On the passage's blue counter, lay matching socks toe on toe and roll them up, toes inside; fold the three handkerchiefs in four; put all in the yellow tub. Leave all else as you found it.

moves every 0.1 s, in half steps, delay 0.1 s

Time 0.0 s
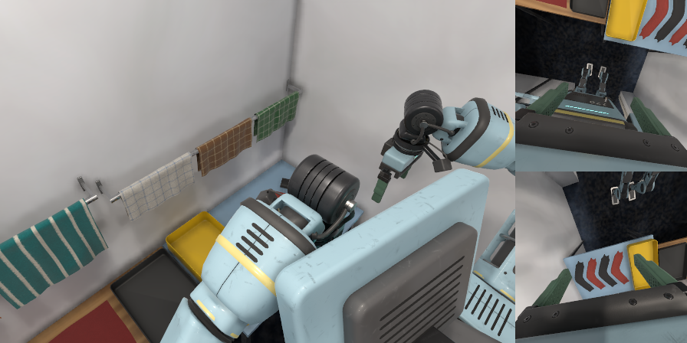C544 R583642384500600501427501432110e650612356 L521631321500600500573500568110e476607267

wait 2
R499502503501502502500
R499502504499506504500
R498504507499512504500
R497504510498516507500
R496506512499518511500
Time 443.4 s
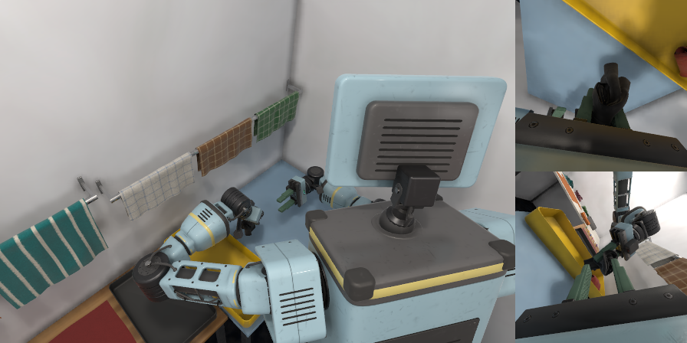C544 R524731444428500431482403519036e607717420 L498740431524591535409509541023e438693351

L471502491499468492500
L473504490499468492500
L471504491499470492500
L474504492499470492500
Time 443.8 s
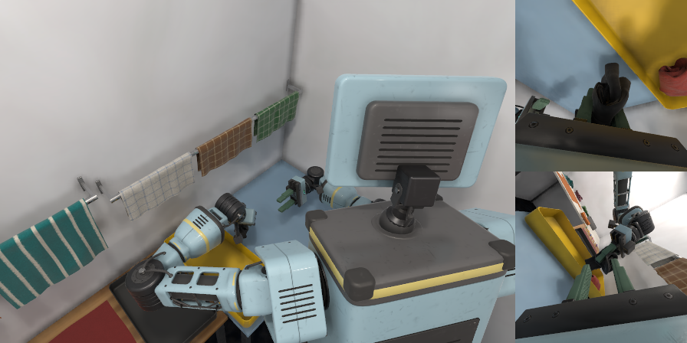C544 R524731444428500431482403519036e607717420 L491740429520589540402514516023e436691344

L474504492498470494500
L476504491498468494500
L477504493499468492500
L474506492499470492500
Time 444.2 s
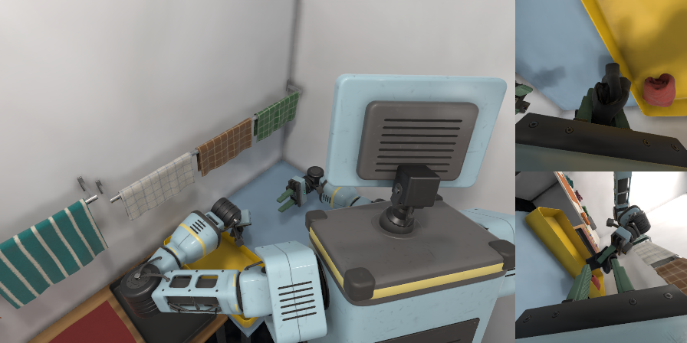C544 R524731444428500431482403519036e607717420 L487741427515589543402519496023e435689340

L474508492499470492500
L476508491497470492500
L476510491498470494500
L476512491500470494500
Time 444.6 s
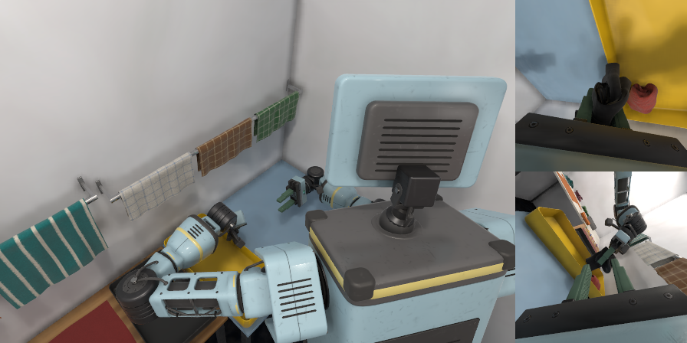C544 R524731444428500431482403519036e607717420 L481743425510588546408525471023e434686335

L476516491499470492500
L477516493499472492500
L478516493498472494500
L481516494498470494500
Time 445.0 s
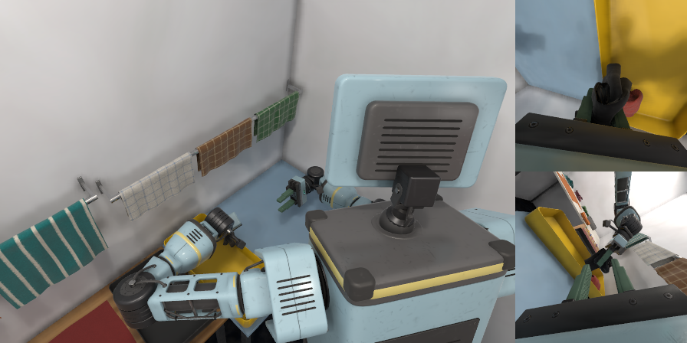C544 R524731444428500431482403519036e607717420 L476746423505588547416529454023e434685332

L485518492499470492500
L487518494499470492500
L490518495500472494500
L493520498501482496500
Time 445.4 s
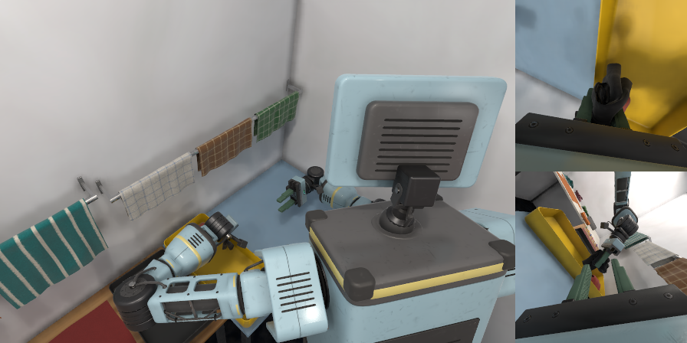C544 R524731444428500431482403519036e607717420 L472750422499588547432534435023e434686331

L497522497
L499522498501500497500
L499522498503500497500
L499524498e500500500
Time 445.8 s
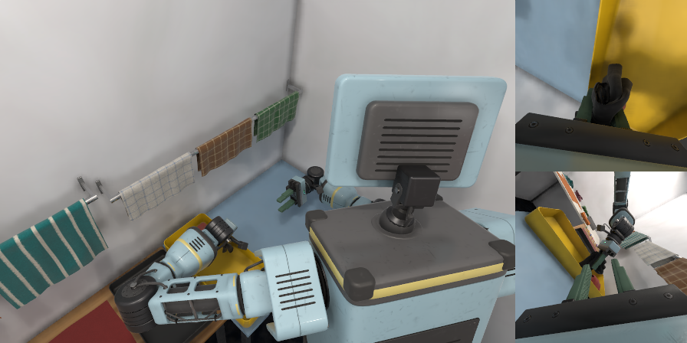C544 R524731444428500431482403519036e607717420 L472754421498588548436536432023e434687331

L499524498502500499500
L501514502
hold
L500500500
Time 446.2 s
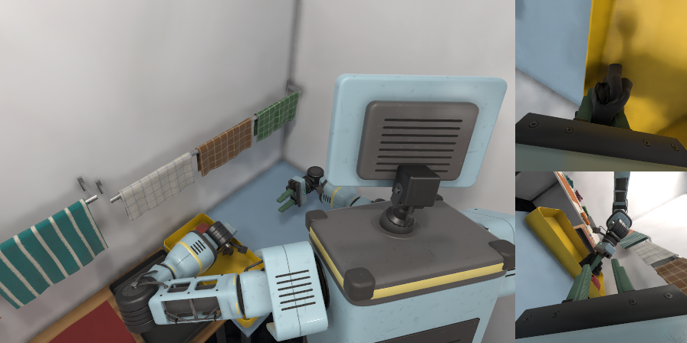C544 R524731444428500431482403519036e607717420 L471758421499587549436537433023e435688331

hold
hold
hold
hold
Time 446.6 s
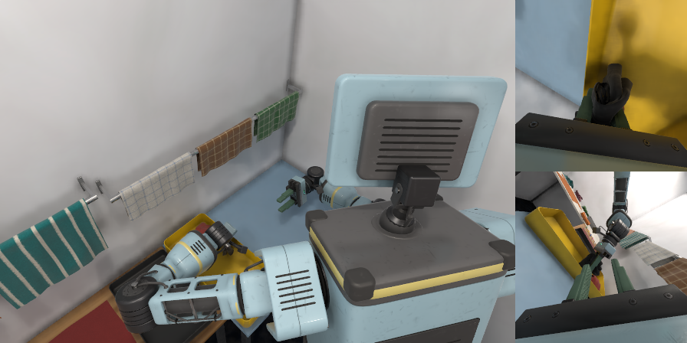C544 R524731444428500431482403519036e607717420 L471758421499587549436537433023e435688331

hold
hold
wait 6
L502506499501500497500
L503512497
